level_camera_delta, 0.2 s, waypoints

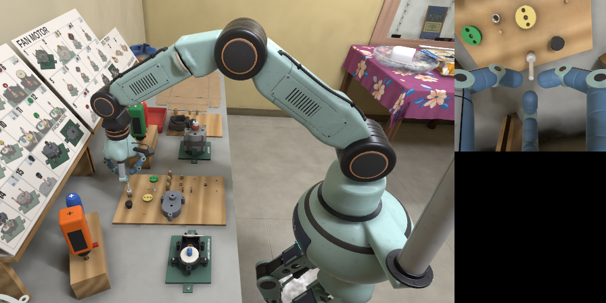R -259 588 630, 1 100 0, -73 1 -68, 20, tips 0 -18 133, 15 9 132, -15 9 132. Base. Camera 671, 5 60 80, 100 -8 0

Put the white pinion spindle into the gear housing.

R500524500500501501501t500500500i500500500m500500500 B501500500
